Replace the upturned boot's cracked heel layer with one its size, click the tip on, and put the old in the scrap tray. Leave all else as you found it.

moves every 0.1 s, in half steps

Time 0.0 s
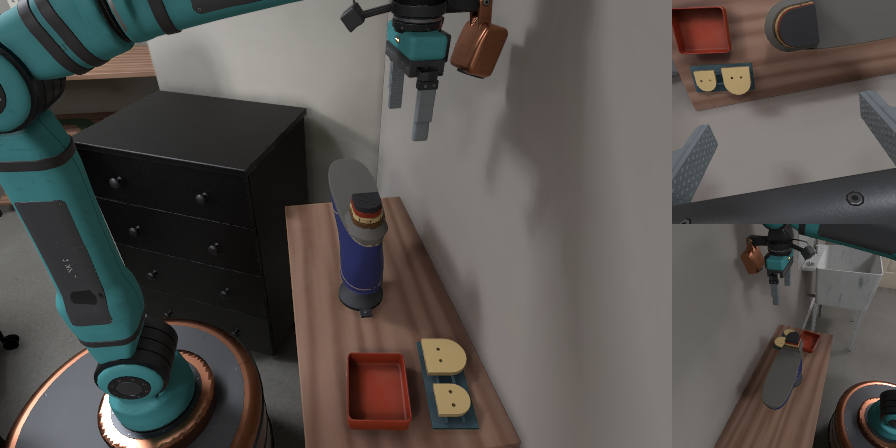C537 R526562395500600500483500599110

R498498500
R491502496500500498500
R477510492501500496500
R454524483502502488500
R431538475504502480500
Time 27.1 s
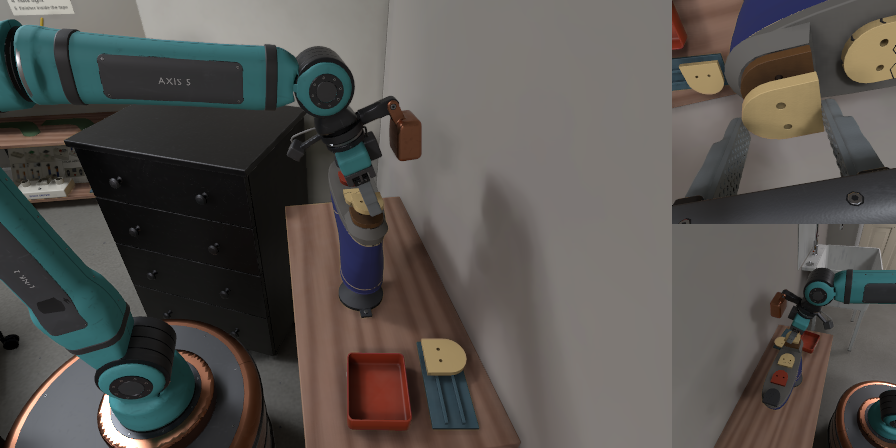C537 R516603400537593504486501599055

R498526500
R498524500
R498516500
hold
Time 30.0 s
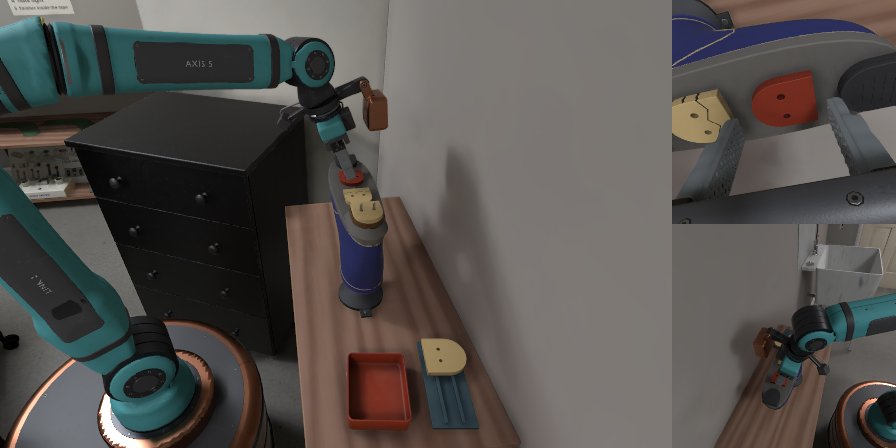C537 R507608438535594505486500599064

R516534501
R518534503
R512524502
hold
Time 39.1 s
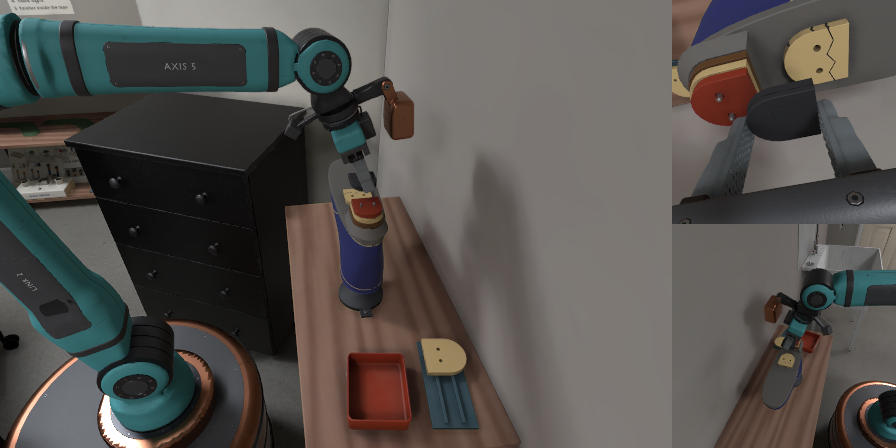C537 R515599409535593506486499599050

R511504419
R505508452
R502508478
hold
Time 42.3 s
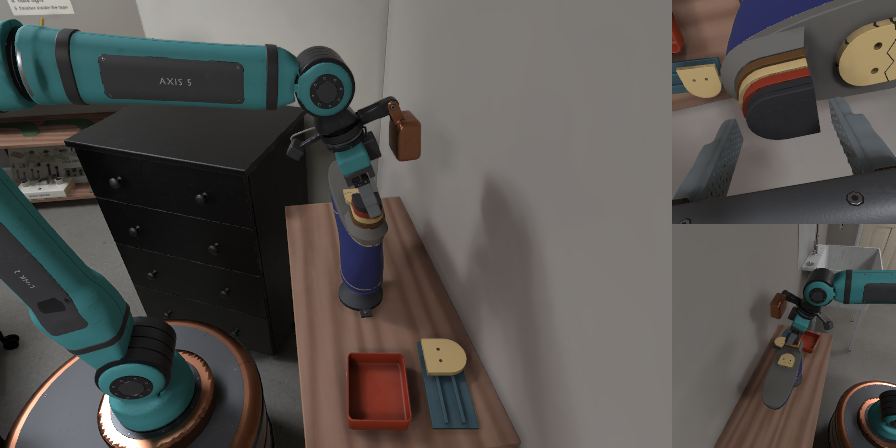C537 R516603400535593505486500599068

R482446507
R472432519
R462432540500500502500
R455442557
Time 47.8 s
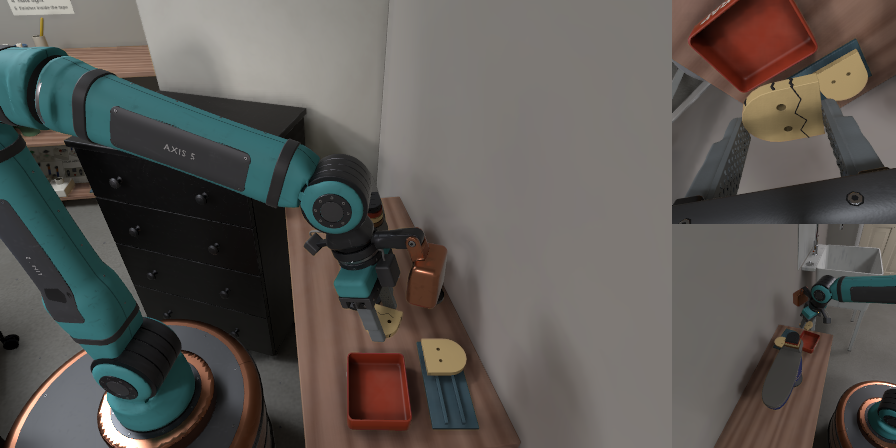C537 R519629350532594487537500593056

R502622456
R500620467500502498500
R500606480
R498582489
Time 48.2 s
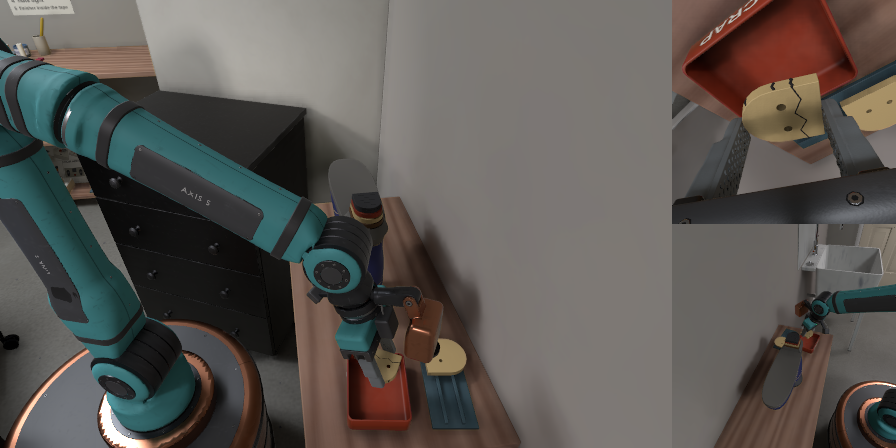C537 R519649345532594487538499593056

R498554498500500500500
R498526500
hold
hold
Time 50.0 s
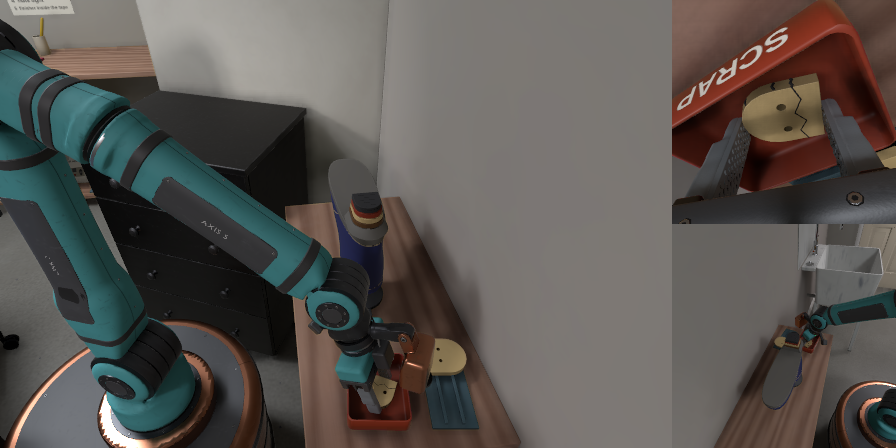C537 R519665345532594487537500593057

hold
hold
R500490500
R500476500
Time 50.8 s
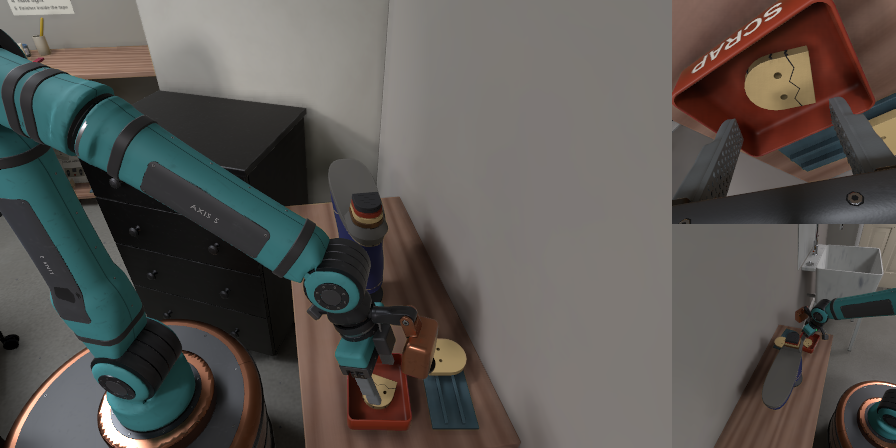C537 R519654345532594488537500593068

R485386505
R485384505
R485396505
R489418504
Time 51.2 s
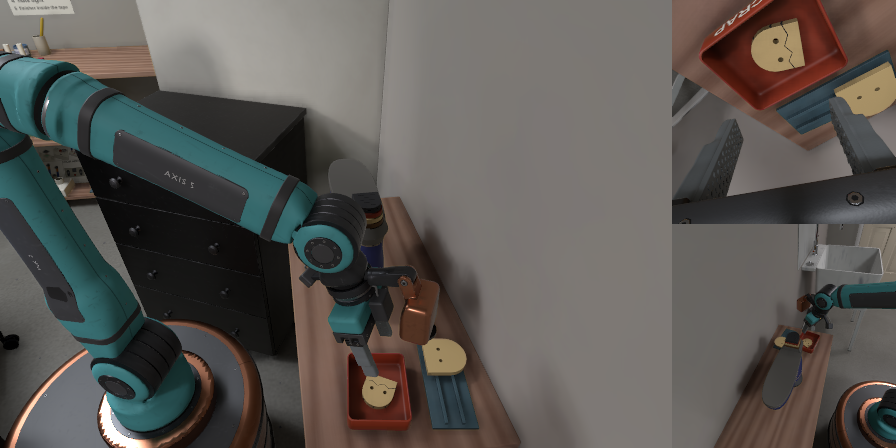C537 R517636346532594488537500593068

R491448502
R496472501
hold
hold
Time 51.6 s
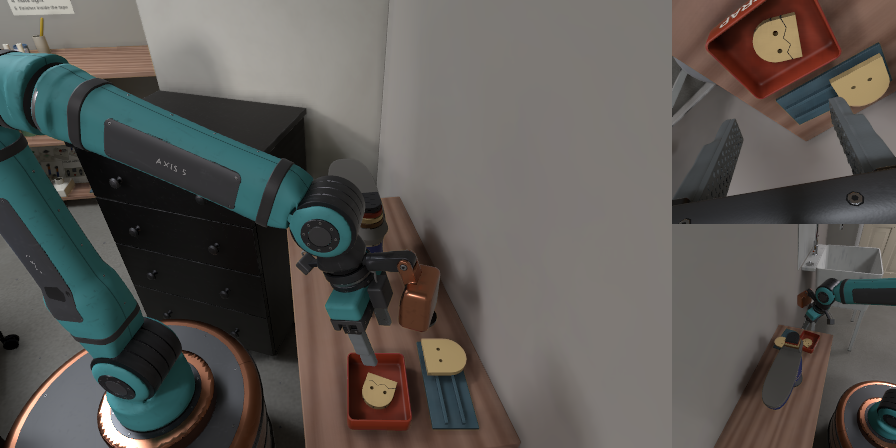C537 R516631346532594488537500593068

hold
hold
hold
hold
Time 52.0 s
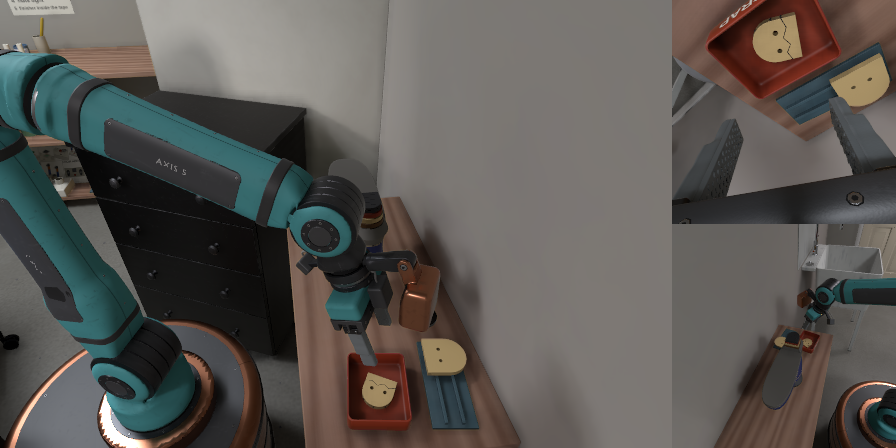C537 R516631346532594488537500593068

hold
hold
hold
hold
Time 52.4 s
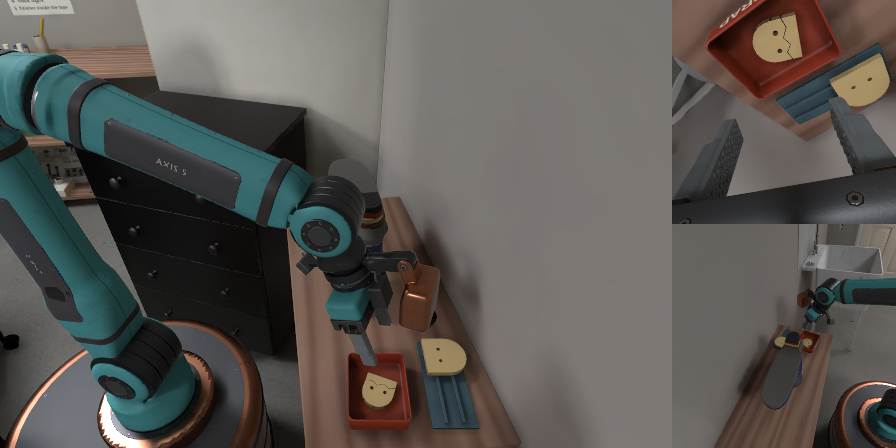C537 R516631346532594488537500593068

done
